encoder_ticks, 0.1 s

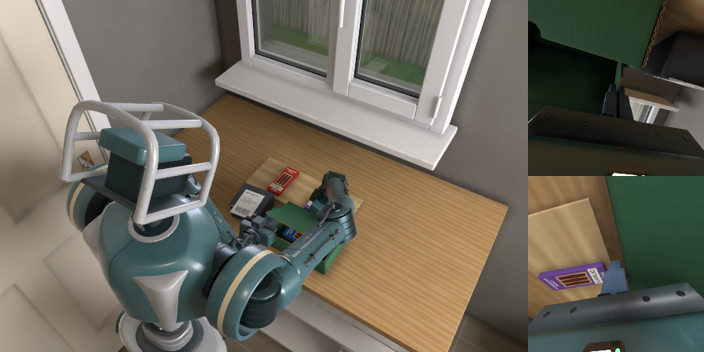R joints 76 6 -117 39 120 -54 -67, 582 -61 826, -1 27 -96, -100 -1 0, 0. L joints 58 13 -117 101 -20 -100 120, 453 22 900, 97 5 -25, -6 100 -6, 2. Torso joints 473. Base. Camera -254 -514 2021, 54 43 -72, 59 -81 -5
2915,2117,715,2492,3418,1431,1290,0,2709,2193,717,3199,1819,914,3412,2,473,0,0,2048

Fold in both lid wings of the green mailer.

2914,2119,714,2496,3414,1438,1292,0,2708,2193,717,3197,1818,914,3414,0,473,0,0,2048
